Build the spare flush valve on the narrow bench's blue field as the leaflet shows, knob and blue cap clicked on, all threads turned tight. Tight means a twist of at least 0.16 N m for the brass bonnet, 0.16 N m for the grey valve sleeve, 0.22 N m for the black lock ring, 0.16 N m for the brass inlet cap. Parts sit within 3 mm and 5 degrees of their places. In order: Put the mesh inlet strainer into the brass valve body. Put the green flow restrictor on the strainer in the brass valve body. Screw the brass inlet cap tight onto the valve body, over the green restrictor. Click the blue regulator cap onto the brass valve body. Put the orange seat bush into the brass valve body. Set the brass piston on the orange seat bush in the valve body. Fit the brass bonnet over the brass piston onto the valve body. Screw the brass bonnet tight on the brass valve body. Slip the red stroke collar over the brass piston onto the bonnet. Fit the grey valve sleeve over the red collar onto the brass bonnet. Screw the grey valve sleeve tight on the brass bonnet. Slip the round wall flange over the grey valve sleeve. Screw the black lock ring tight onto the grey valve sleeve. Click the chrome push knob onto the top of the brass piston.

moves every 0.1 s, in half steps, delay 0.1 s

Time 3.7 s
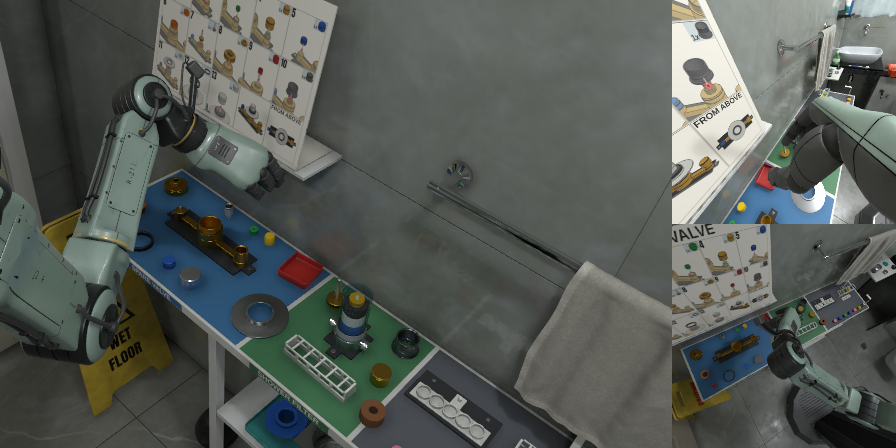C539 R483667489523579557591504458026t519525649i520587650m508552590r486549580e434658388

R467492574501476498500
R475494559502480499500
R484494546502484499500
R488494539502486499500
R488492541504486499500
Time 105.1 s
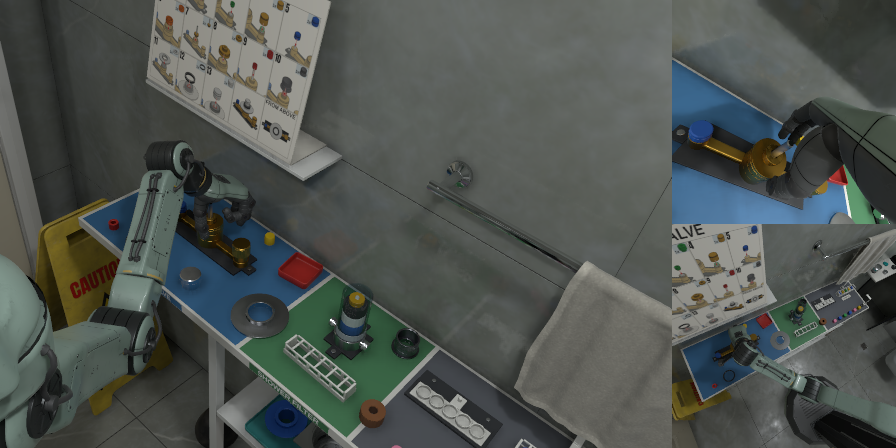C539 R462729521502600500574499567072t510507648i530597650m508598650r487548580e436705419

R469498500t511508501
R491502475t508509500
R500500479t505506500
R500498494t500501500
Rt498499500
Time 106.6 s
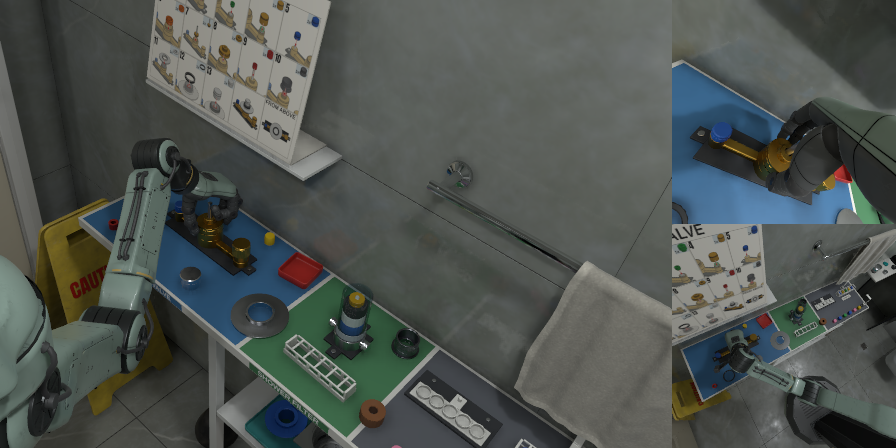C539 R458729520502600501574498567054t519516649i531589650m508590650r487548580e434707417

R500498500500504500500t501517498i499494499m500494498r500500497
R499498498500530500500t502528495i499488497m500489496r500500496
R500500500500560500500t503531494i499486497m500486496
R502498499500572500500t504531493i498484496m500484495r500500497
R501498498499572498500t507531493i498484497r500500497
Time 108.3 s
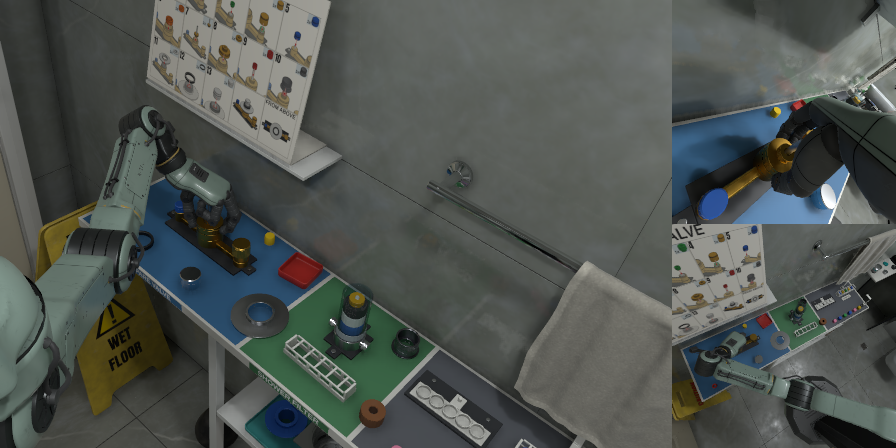C539 R458729519503600500599497484050t511519648i533588650m507589650r487551569e428681435

R500498500m500501500
Rt502500500i500501500m500501500
Rt501498500i500503500m500503500
Rt504495500i499508500m500507500r500499503
Rt506492501i499510500m500509500r500499506
Rt506495501i499507500r500499507
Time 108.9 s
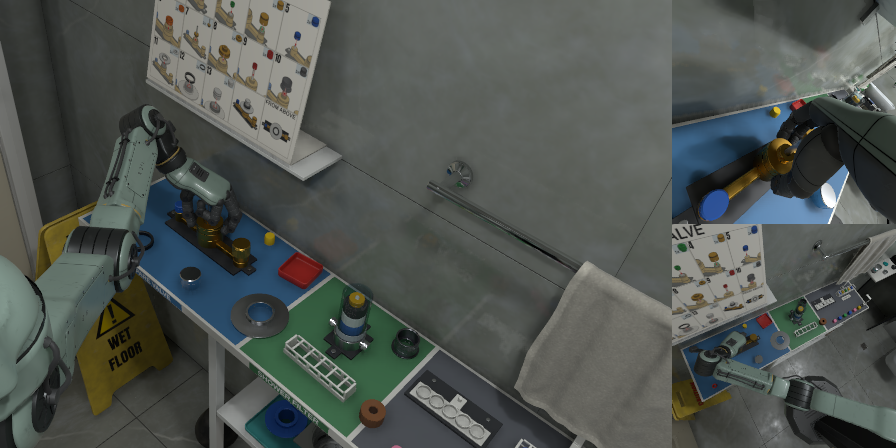C539 R458729519503600500599497483061t513515648i532595650m508595650r487549571e428681435

Rt504499500i499503500r500499506
R500496500t503505500i499497500m501498500r500499505
R500480500t502508500i499493500m501494500r500500503
R499464502t501510500i500490500m500490500
R496464507498492501500t500511500i500490500m500489500
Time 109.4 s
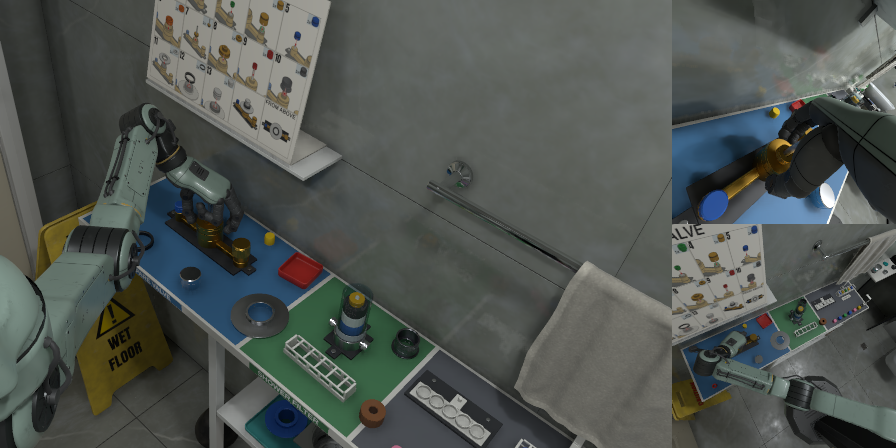C539 R458727520503600500599497483062t519515649i531596650m508597650r487548579e428680435

R493474512496484501500t500506500i500497500m500497500r500500499
R488478524496476499500t500498500i500499500m500499500r500500501
R479478537496468499500t500499500i500498500m500498500r500500501
R467478538494466500500i500499500m500499500
R458480535494466500500t501513498i499495499m500495498r500500498
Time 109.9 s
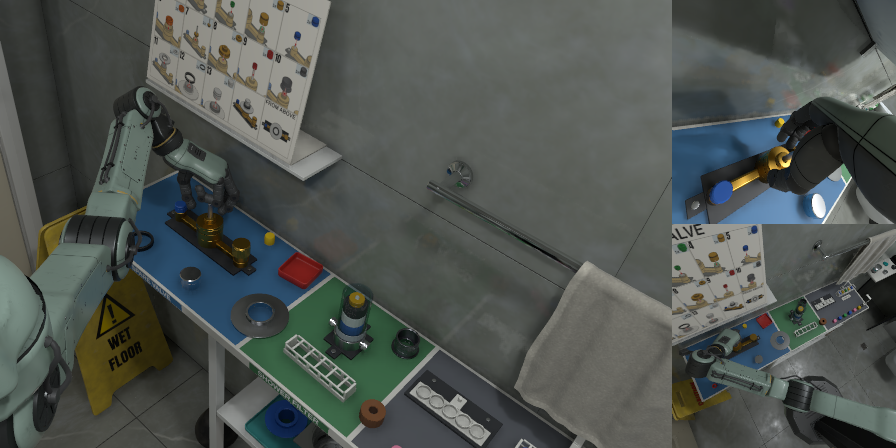C539 R455719525503600497600497501047t519522649i531588650m508588650r487548580e426676437

R448488529496464499500t500501500i500499500m500499500r500500499
R437494522498464501500t500501500
R426502510500466500500t500508499i500495500m500495500r500500498
R418508502502466499500t500499500i500501500m500500501r500500501
R412518491502466501500i500501500m500501500r500500501
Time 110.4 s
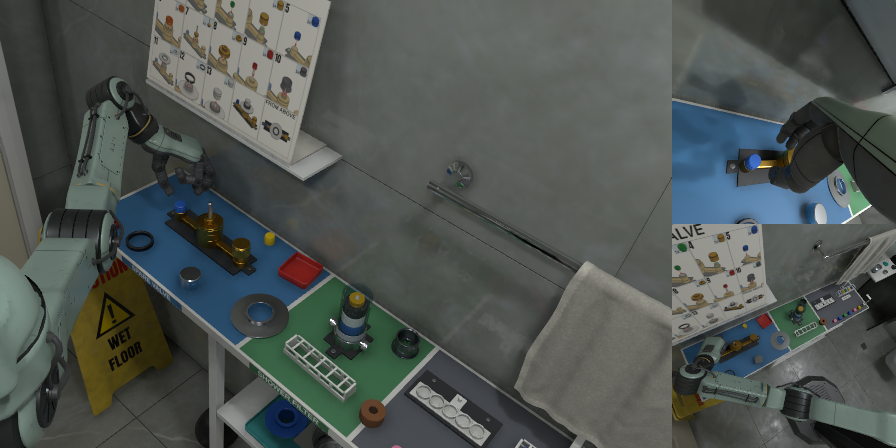C539 R439716532505600494594497535037t520529648i531584650m508585650r487549579e419675437

R408526484503466503500i500503500
R409536478505466503500t500498501
R413540477505468505500
R418544475504470505500
R430544478504470505500
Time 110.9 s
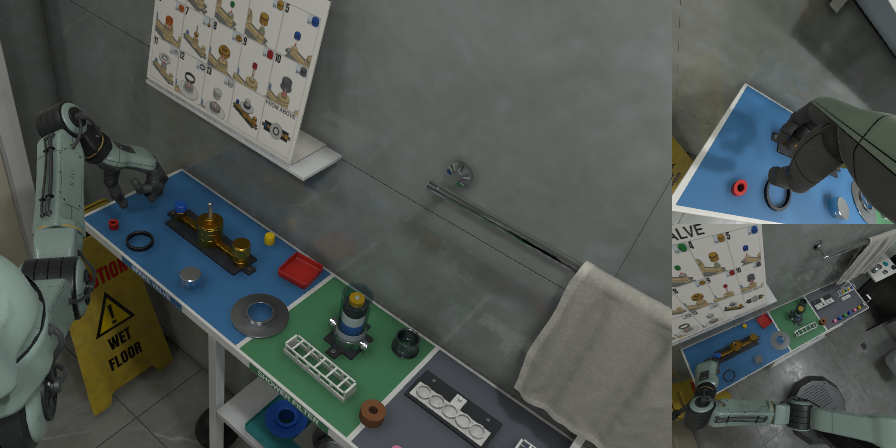C539 R412725527504600500576497565041t519526649i531586650m508586650r487549580e409696423

R456536485503476503500
R479526493503486503500
R493514498501494502500
hold
hold
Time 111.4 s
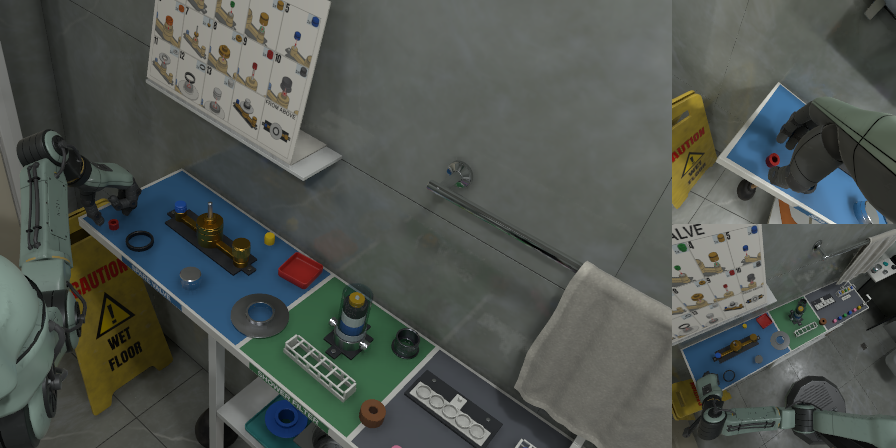C539 R403733524503600502565497576040t519526649i531586650m508586650r487549580e408702418

R502512499t500503500i500499500m500499500
R504526501t500506500i500496500m500495500
R504532501t500506500
R502526499t500505500i500496500m500495500
R500514500t500505500i500496500m500495500
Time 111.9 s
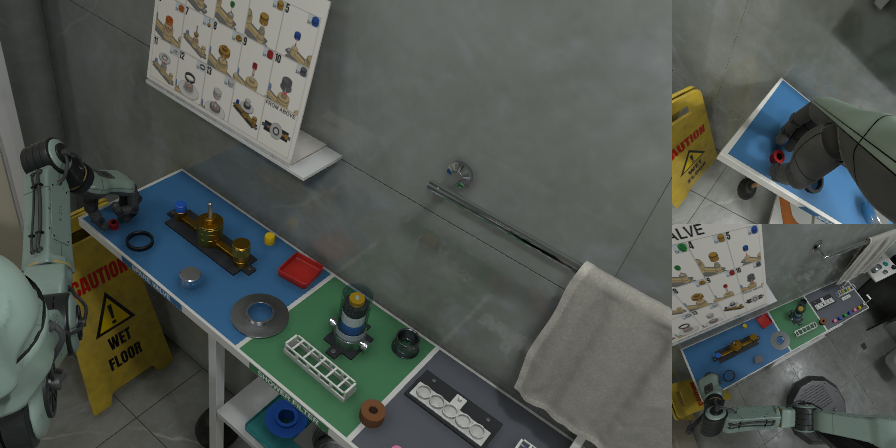C539 R404738524502600502565497576031t520532649i531582650m508581650r487549580e409703417

Rt500505500i500496500m500495500
Rt500505499i500496500m500495500
Rt500505499i500496500m500495500
Rt500505500i500496500m500495500
Rt500503500i500496500m500495500
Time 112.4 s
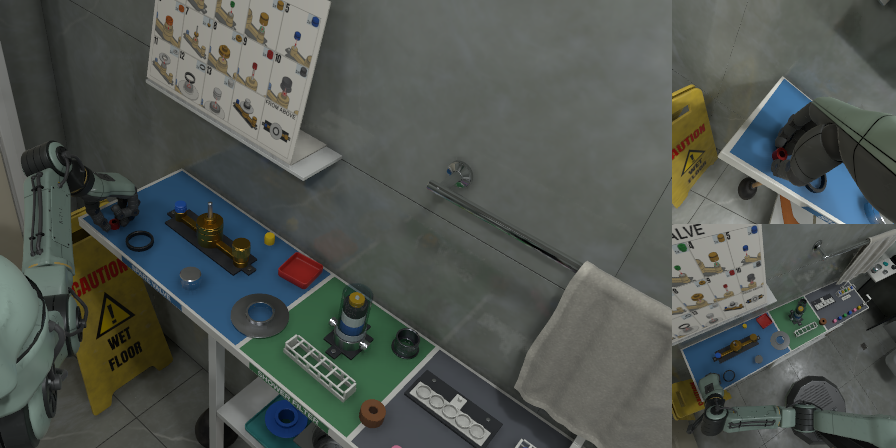C539 R404739524502600502565497576016t520539649i531575650m508573650r487549580e409704417

Rt500498500i500496500m500501500
Ri500495500m500501500
Rt500505499i500500499m500497499
Rt501510498i500500499m500495498r500500497
R500498500t501508499i500501500m500496499r500500496
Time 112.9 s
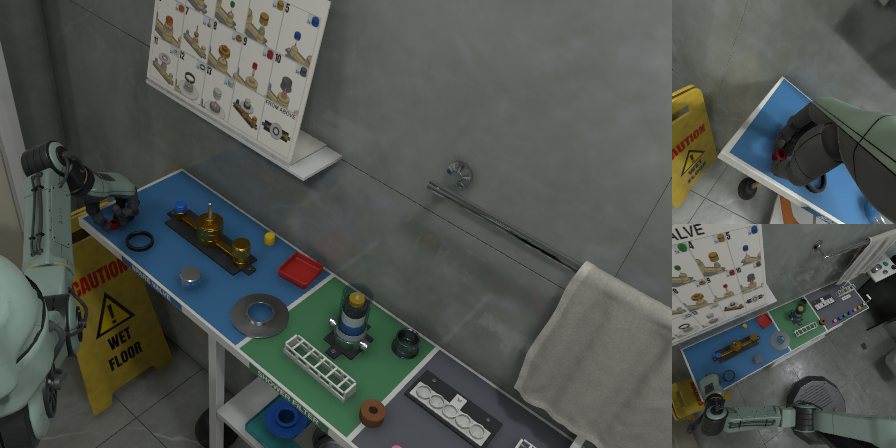C539 R404739524502600502565497576015t519538649i531573650m508572650r487549580e409704417

R506484500i499498500
R516468500t500506498i499497499r500500497
R540452495501498502500t500507498i499496499m499495498r500500497
R564442491r500500497
R579438486501500502500t500508498r500501497
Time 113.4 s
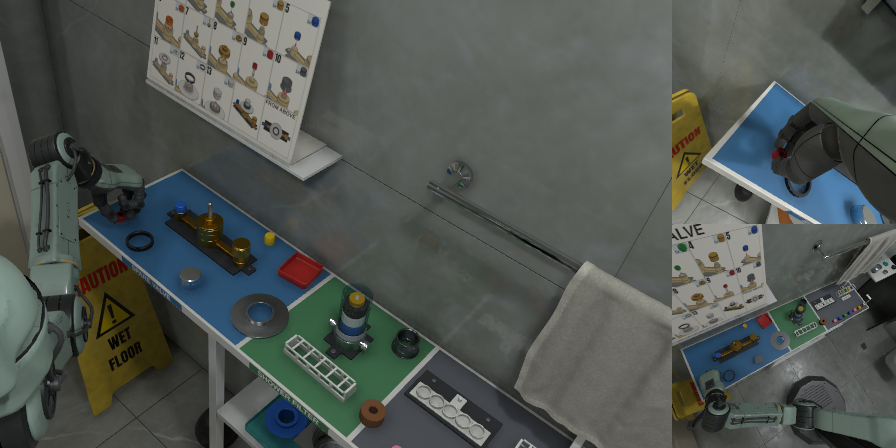C539 R412729523502600502564497577014t520540649i530573650m508572650r487549573e413704418

R584438481t500509498m500495498r500501497
R586442480t500510498i499496499r500501497
R588444480t500510497r500501497
R593450484m500494498
R599458489r500501498
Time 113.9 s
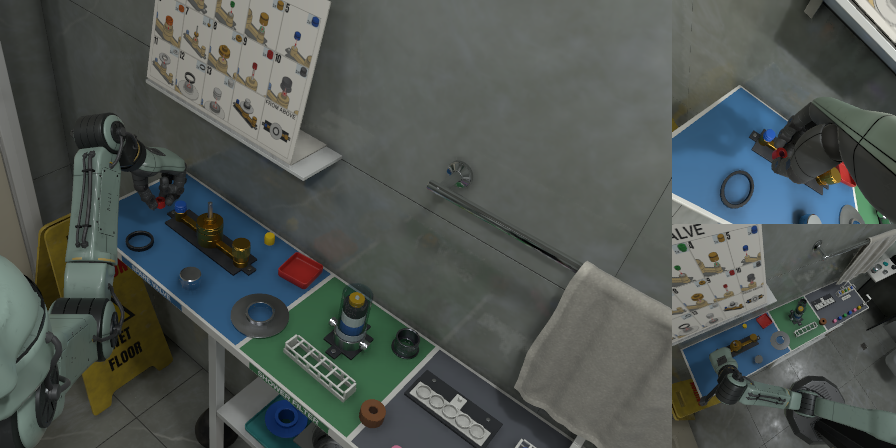C539 R437713518501600503564497577013t520541649i530574650m508572650r487550569e425704419

R597468498
R591478506
R569492508499502498500
R541506507
R516508504499500498500
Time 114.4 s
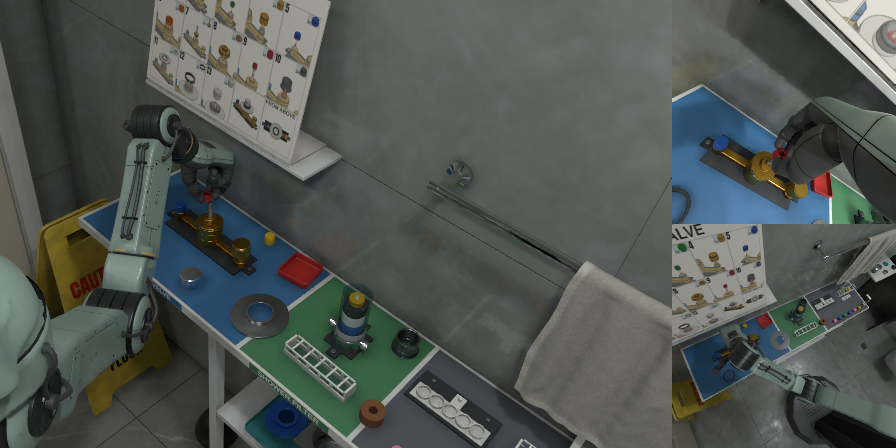C539 R457709519501600502565498576013t520540648i530574650m508572650r487551567e435702422

R502502501
hold
hold
R498506499
R497512497
R499516498
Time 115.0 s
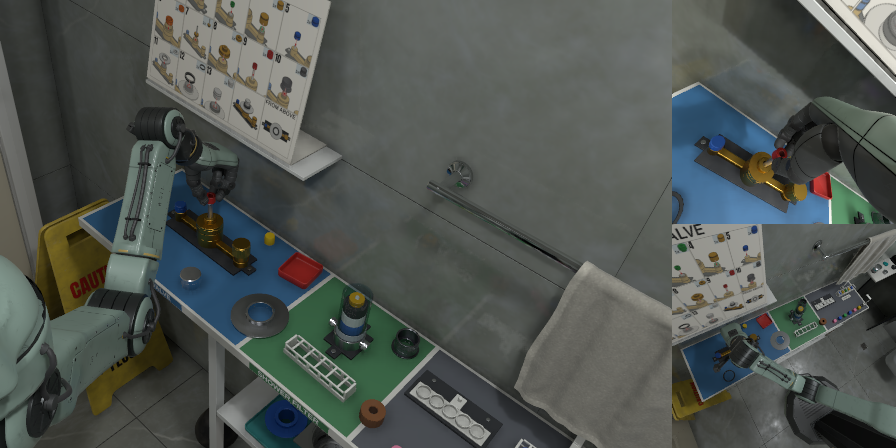C539 R458710519502600502565497576013t520540648i530574650m508572650r487551567e436702421

R500516500
R500510500
hold
hold
R500518500
R500538500
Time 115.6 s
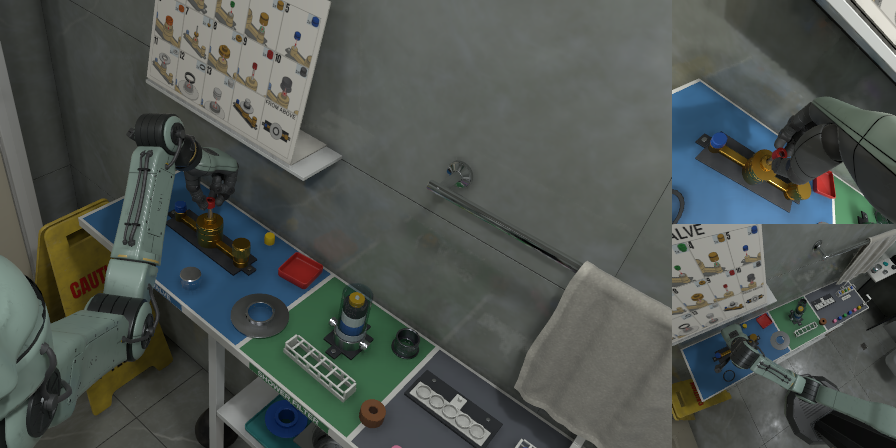C539 R458713519502600502565497576013t520540648i530574650m508572650r487551567e436703420

R500540500
R500528500t499509497m500494497r500501500
R500514500
hold
hold
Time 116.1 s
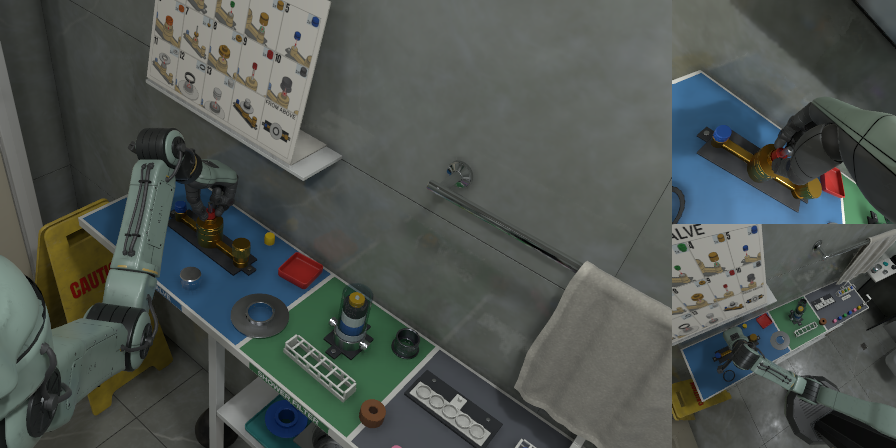C539 R458721519502600502565497576013t519540648i530573650m508571650r487552567e435706417

R500502500t500505499i500498499m500497499
R500504500t500500501i500500501m500499500
R499502498t500499500i500501500m500501500
Ri500501500
R500500500t500499499i500501499m500501499
Ri500502500m500501500
Rt500495500i500505500m500506500
